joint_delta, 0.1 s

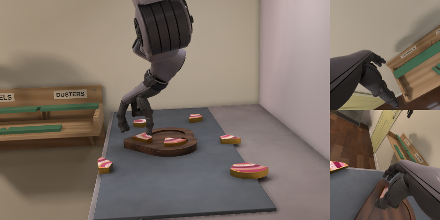R joints -31 13 115 42 -60 -58, 250 -239 69, 0 0 -100, 60 80 0, 65, tips 15 7 125, 24 87 125, 5 86 125, -11 40 65, -27 38 58. L joints 22 23 87 24 -73 -1, 592 425 264, 0 0 -100, -100 0 0, 96, tips 15 12 123, 26 -105 124, 5 -106 125, -16 -106 122, -40 -102 103. Torso joints 741. Camera -958 -253 404, 97 -5 -23, -6 -100 -4

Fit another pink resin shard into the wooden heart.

R464470532508436386499t500500500i500500500m500500500r500500501l500500501
